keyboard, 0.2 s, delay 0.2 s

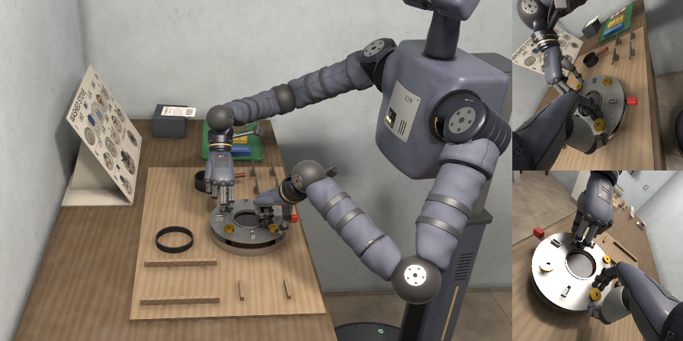R -37 805 1272, 0 100 1, 10 1 -100, 31, tips 14 24 125, 24 70 125, 6 70 125, -9 41 59, -22 40 54. L 88 804 1174, 0 100 0, 67 0 -74, 30, tips 16 -24 124, 24 -69 125, 6 -70 125, -10 -41 59, -21 -40 54. Base. Camera 1732, 3 48 87, 100 -5 0

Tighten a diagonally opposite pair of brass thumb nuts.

R> s1 q24 x7 thumb 0 5 0 index 0 -3 0 middle 0 -2 0 L> q20 x7 thumb 0 -4 0 index 0 7 1 middle 0 3 -1 ring 0 0 2 little -1 -1 2
